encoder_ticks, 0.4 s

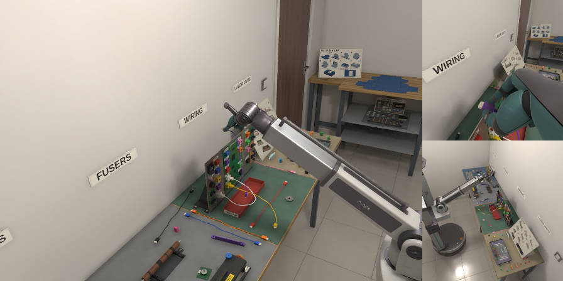R joints 11 118 252 -32 -75 90, 819 -244 1304, 65 -2 -76, -3 -100 1, 0, tips 17 38 121, 15 65 122, 7 33 70, -8 29 65, -17 31 57. Torso joints 601. Base. Camera 373 1015 1964, 34 -81 -47, -93 -35 -6
2178,3392,252,1687,1191,3072,0,17,38,121,15,65,122,7,33,70,-8,29,65,-17,31,57,601,0,0,2048

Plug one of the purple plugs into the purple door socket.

2100,3422,233,1530,1014,3241,0,18,50,116,17,52,119,7,32,70,-8,28,63,-16,31,58,601,0,0,2048
